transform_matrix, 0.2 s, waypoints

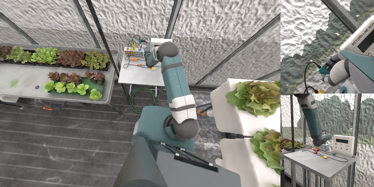R 711 376 153, 43 90 -1, 90 -43 5, 16, tips 15 32 124, 24 63 125, 6 63 125. Camera -6 187 773, 35 9 -93, 25 -97 0
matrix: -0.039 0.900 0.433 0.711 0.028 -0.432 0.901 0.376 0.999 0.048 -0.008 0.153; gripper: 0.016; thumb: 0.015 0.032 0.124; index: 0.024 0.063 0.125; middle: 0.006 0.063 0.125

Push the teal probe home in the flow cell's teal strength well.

matrix: -0.043 0.900 0.434 0.710 0.026 -0.433 0.901 0.376 0.999 0.050 -0.005 0.154; gripper: 0.001; thumb: 0.017 0.056 0.114; index: 0.022 0.051 0.121; middle: 0.005 0.051 0.120
